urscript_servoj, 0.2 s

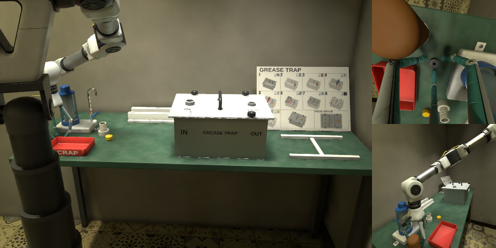R joints 64 9 -98 54 -106 66 -90, 546 38 13, 0 0 -100, 77 -63 0, 43, tips 0 -28 199, 24 14 199, -24 14 199. Torso joints 482. Base. Camera -843 -244 610, 90 -19 -39, -22 -98 -1
servoj([1.1202, 0.1546, -1.7099, 0.9449, -1.8421, 1.1498, -1.5748])
rq_move(192)
set_thumb([0.000, -0.028, 0.199])
set_index([0.024, 0.014, 0.199])
set_middle([-0.024, 0.014, 0.199])
set_torso([0.482])
set_base([0.000, 0.000, 0.0000])

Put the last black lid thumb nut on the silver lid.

servoj([1.1203, 0.1536, -1.7097, 0.9442, -1.8425, 1.1493, -1.5746])
rq_move(215)
set_thumb([0.000, -0.018, 0.199])
set_index([0.016, 0.009, 0.199])
set_middle([-0.016, 0.009, 0.199])
set_base([0.000, 0.000, 0.0001])
